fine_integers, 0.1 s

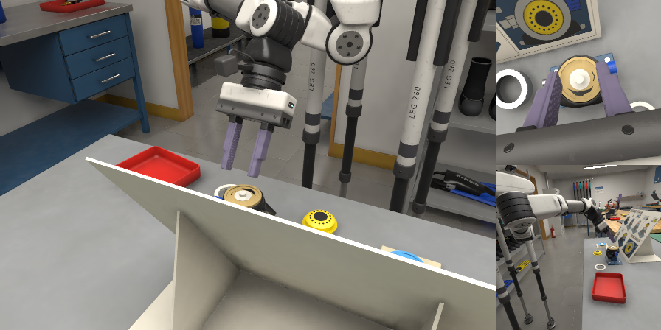R 736 111 137, 54 13 -83, 21 -98 -1, 38. Camera 1105 471 462, -62 -58 -53, -67 74 -3
73589,11090,13709,-29237,-3108,-8876,3750

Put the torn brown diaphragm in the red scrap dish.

73898,11621,12775,-29201,-3245,-8846,3750
